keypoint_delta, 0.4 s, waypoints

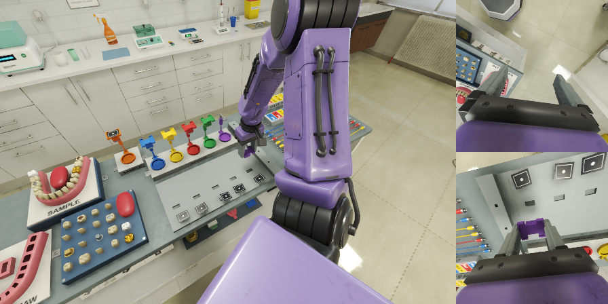R 75 553 498, 0 100 1, -86 0 -51, 48. L -533 307 -235, 0 100 0, -61 0 -80, 94. Base. Head -53 48. Camera 650, 0 75 66, 100 0 0

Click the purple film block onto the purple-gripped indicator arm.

R440411602486501499508501512 L500500501 B500500500
